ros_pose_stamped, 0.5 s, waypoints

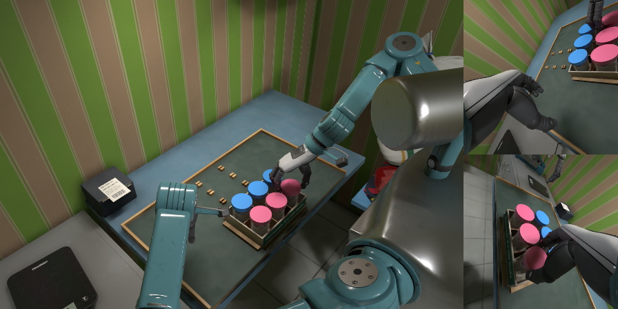R 408 -66 111, -1 -3 -100, 70 71 -3, 51, tips 15 12 125, 21 79 125, 4 78 125. L 483 247 164, -1 0 -100, -82 57 0, 65, tips 15 -7 124, 21 -87 125, 4 -87 125. Base. Camera 35 558 824, 53 -55 -64, -73 -68 -2
right_pose: {position: {x: 0.4080, y: -0.0663, z: 0.1106}, orientation: {x: 0.381, y: 0.925, z: -0.017, w: 0.003}}
right_gripper: {position: 0.0515}
right_thumb: {thumb_x: 0.0149, thumb_y: 0.0120, thumb_z: 0.1245}
right_index: {index_x: 0.0214, index_y: 0.0787, index_z: 0.1252}
right_middle: {middle_x: 0.0043, middle_y: 0.0783, middle_z: 0.1254}
left_pose: {position: {x: 0.4829, y: 0.2467, z: 0.1640}, orientation: {x: 0.462, y: -0.887, z: -0.001, w: 0.003}}
left_gripper: {position: 0.0655}
left_thumb: {thumb_x: 0.0148, thumb_y: -0.0065, thumb_z: 0.1244}
left_index: {index_x: 0.0209, index_y: -0.0868, index_z: 0.1255}
left_middle: {middle_x: 0.0039, middle_y: -0.0871, middle_z: 0.1254}
base: {forward: 0.0000, left: 0.0000, turn_left: 0.000}

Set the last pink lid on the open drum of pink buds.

right_pose: {position: {x: 0.4088, y: -0.0700, z: 0.1053}, orientation: {x: 0.381, y: 0.925, z: -0.006, w: 0.006}}
right_gripper: {position: 0.0365}
right_thumb: {thumb_x: 0.0153, thumb_y: 0.0263, thumb_z: 0.1232}
right_index: {index_x: 0.0211, index_y: 0.0707, index_z: 0.1241}
right_middle: {middle_x: 0.0044, middle_y: 0.0724, middle_z: 0.1244}
left_pose: {position: {x: 0.4828, y: 0.2470, z: 0.1639}, orientation: {x: 0.462, y: -0.887, z: -0.001, w: 0.003}}
left_gripper: {position: 0.0658}
left_thumb: {thumb_x: 0.0149, thumb_y: -0.0065, thumb_z: 0.1244}
left_index: {index_x: 0.0210, index_y: -0.0873, index_z: 0.1255}
left_middle: {middle_x: 0.0046, middle_y: -0.0876, middle_z: 0.1259}
base: {forward: 0.0001, left: 0.0002, turn_left: 0.000}
